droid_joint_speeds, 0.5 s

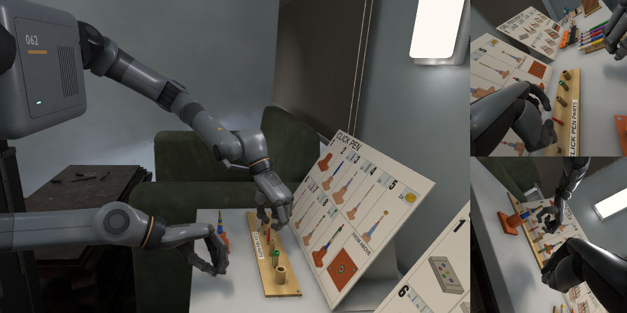R joints -26 11 -30 111 -33 -20 9, 468 -121 52, 56 -14 -82, 74 52 42, 0, tips 17 40 123, 24 52 125, 6 50 124, -13 51 121. L joints 47 41 -69 91 51 -39 16, 600 40 60, 0 -1 -100, -67 74 -1, 6, tips 18 -30 108, 25 -62 109, 6 -44 74, -13 -40 66. Torso joints 667. Base. Camera 503 -678 466, 0 95 -30, 100 1 3

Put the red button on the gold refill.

[0.00, 0.00, 0.00, 0.00, 0.00, 0.00, 0.00, 1.00, 0.000, 0.000, 0.000, 0.000, 0.000, 0.000, 0.000, 0.000, 0.000, 0.000, 0.000, 0.000, -0.02, -0.06, -0.07, -0.13, -0.03, 0.10, -0.01, 0.93, 0.000, 0.000, 0.000, 0.000, 0.000, 0.000, 0.000, 0.000, 0.000, 0.000, 0.000, 0.000, 0.001, 0.000, 0.000, 0.000]
